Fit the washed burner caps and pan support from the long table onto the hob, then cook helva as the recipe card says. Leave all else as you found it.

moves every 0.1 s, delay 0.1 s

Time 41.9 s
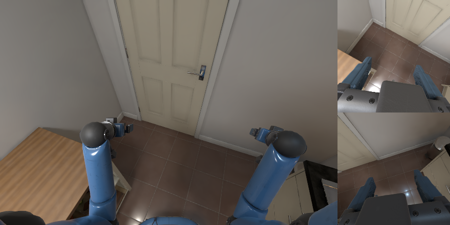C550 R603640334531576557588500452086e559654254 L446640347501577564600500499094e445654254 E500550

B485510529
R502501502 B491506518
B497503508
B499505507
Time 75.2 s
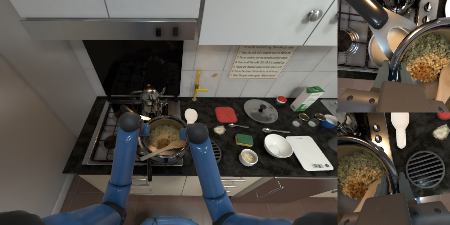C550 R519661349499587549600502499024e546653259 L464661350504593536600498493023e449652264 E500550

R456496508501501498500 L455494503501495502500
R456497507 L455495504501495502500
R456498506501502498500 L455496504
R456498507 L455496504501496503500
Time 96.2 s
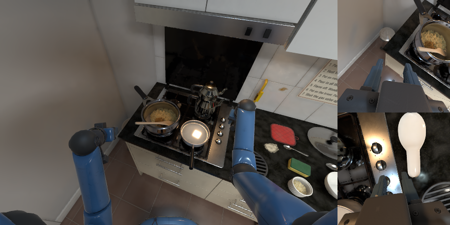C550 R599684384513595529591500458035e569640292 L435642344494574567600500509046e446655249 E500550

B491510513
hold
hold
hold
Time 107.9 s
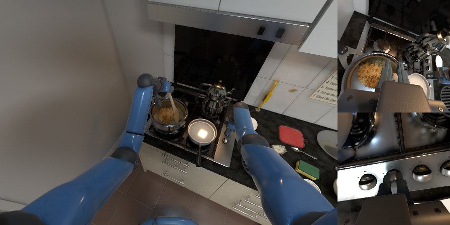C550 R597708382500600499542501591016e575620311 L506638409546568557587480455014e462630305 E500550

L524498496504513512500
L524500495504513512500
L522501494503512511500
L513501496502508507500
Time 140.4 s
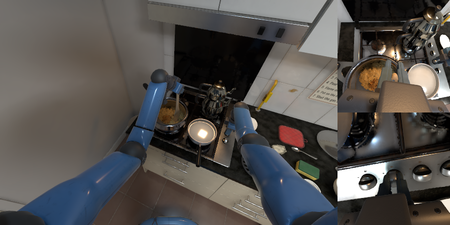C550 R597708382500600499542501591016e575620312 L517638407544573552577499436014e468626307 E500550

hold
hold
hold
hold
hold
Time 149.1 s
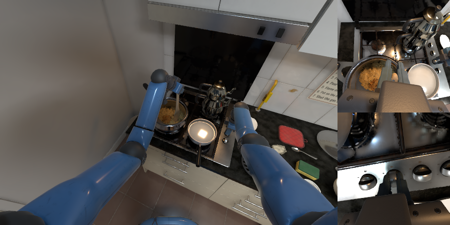C550 R597708382500600499542501591016e575620312 L517638407544573552577499436014e468626307 E500550

hold
hold
hold
hold
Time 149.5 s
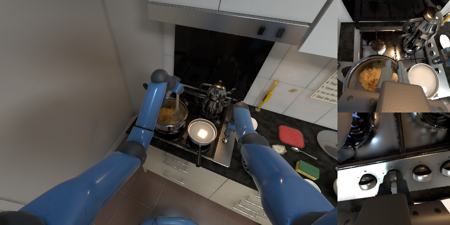C550 R597708382500600499542501591016e575620312 L517638407544573552577499436014e468626307 E500550

hold
hold
hold
hold
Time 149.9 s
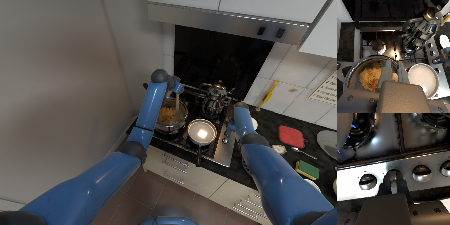C550 R597708382500600499542501591016e575620312 L517638407544573552577499436014e468626307 E500550

hold
hold
hold
hold
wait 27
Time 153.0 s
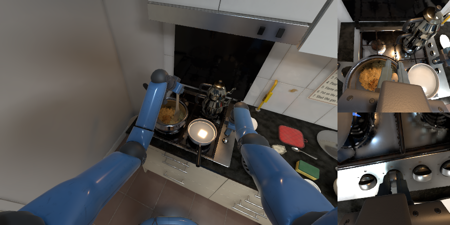C550 R597708382500600499542501591016e575620312 L517638407544573552577499436014e468626307 E500550

hold
hold
hold
hold
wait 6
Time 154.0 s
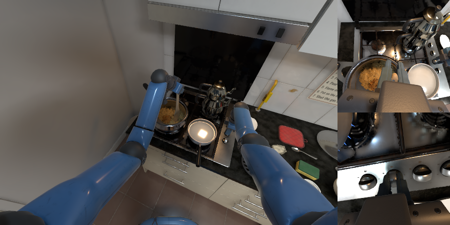C550 R597708382500600499542501591016e575620312 L517638407544573552577499436014e468626307 E500550

hold
hold
hold
hold
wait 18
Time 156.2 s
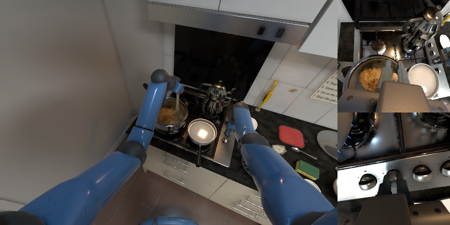C550 R597708382500600499542501591016e575620312 L517638407544573552577499436014e468626307 E500550

hold
hold
hold
hold
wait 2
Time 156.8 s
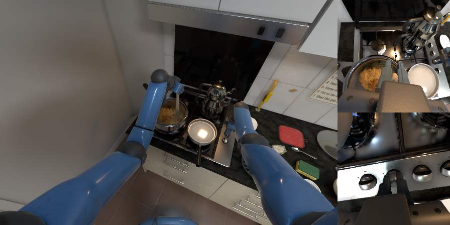C550 R597708382500600499542501591016e575620312 L517638407544573552577499436014e468626307 E500550

hold
hold
hold
hold
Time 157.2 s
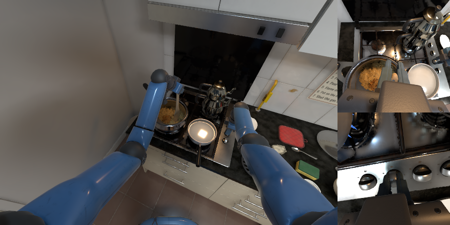C550 R597708382500600499542501591016e575620312 L517638407544573552577499436014e468626307 E500550

hold
hold
hold
hold
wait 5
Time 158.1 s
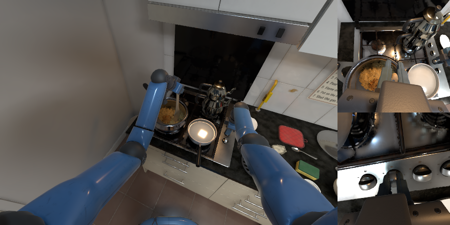C550 R597708382500600499542501591016e575620312 L517638407544573552577499436014e468626307 E500550

hold
hold
hold
hold
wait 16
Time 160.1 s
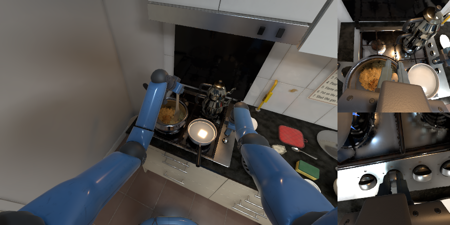C550 R597708382500600499542501591016e575620312 L517638407544573552577499436014e468626307 E500550

hold
hold
hold
hold
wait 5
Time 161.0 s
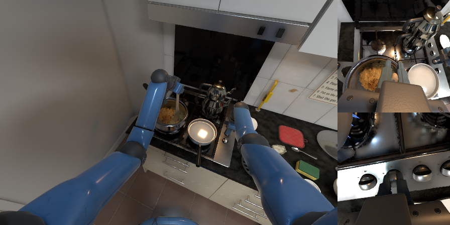C550 R597708382500600499542501591016e575620312 L517638407544573552577499436014e468626307 E500550

hold
hold
hold
hold
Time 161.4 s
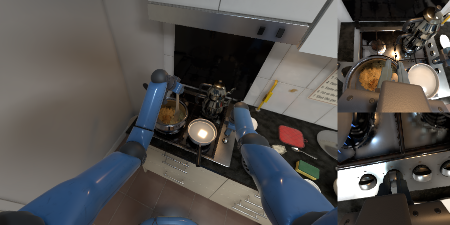C550 R597708382500600499542501591016e575620312 L517638407544573552577499436014e468626307 E500550

hold
hold
hold
hold
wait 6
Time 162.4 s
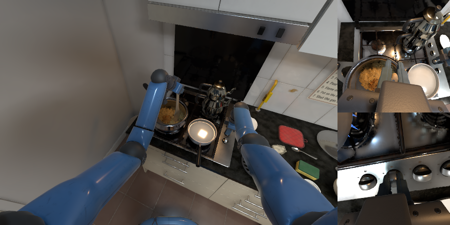C550 R597708382500600499542501591016e575620312 L517638407544573552577499436014e468626307 E500550

hold
hold
hold
hold
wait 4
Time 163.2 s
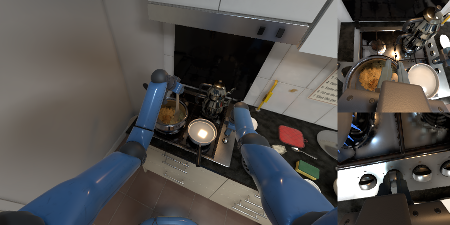C550 R597708382500600499542501591016e575620312 L517638407544573552577499436014e468626307 E500550

hold
hold
hold
hold
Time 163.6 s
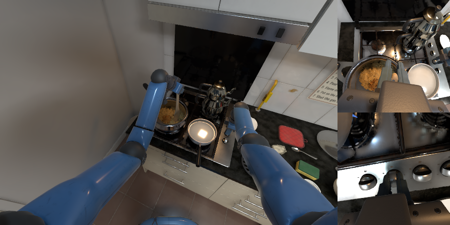C550 R597708382500600499542501591016e575620312 L517638407544573552577499436014e468626307 E500550

hold
hold
hold
hold
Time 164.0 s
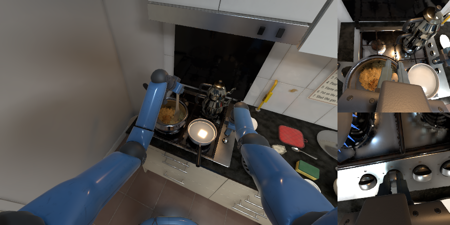C550 R597708382500600499542501591016e575620312 L517638407544573552577499436014e468626307 E500550

hold
hold
hold
hold
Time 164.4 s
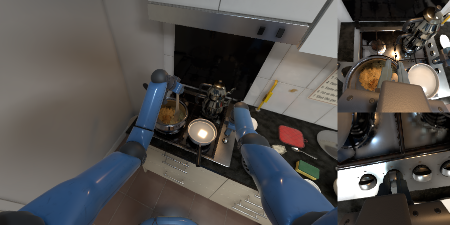C550 R597708382500600499542501591016e575620312 L517638407544573552577499436014e468626307 E500550

hold
hold
hold
hold
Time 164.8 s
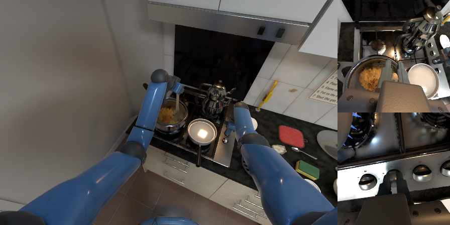C550 R597708382500600499542501591016e575620312 L517638407544573552577499436014e468626307 E500550

hold
hold
hold
hold
hold
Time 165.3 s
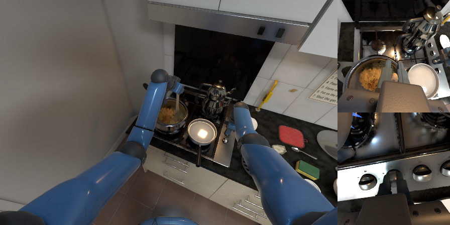C550 R597708382500600499542501591016e575620312 L517638407544573552577499436014e468626307 E500550

hold
hold
hold
hold
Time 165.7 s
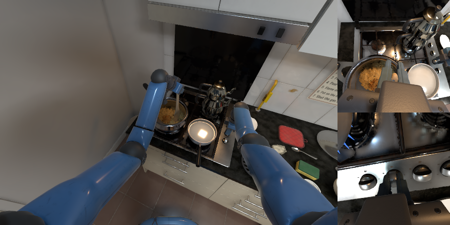C550 R597708382500600499542501591016e575620312 L517638407544573552577499436014e468626307 E500550

hold
hold
hold
hold
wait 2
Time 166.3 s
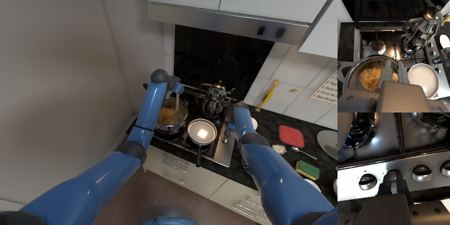C550 R597708382500600499542501591016e575620312 L517638407544573552577499436014e468626307 E500550

hold
hold
hold
hold
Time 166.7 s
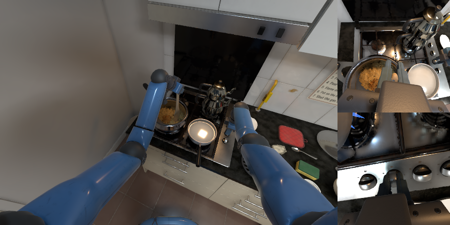C550 R597708382500600499542501591016e575620312 L517638407544573552577499436014e468626307 E500550

hold
hold
hold
hold
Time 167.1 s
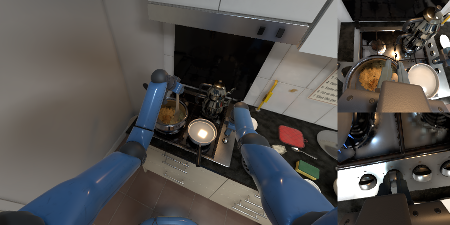C550 R597708382500600499542501591016e575620312 L517638407544573552577499436014e468626307 E500550

hold
hold
hold
hold
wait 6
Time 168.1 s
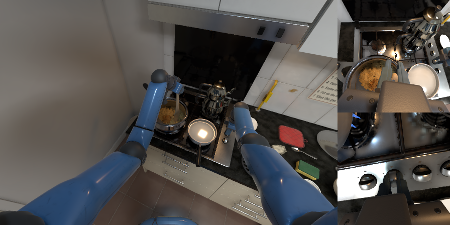C550 R597708382500600499542501591016e575620312 L517638407544573552577499436014e468626307 E500550

hold
hold
hold
hold
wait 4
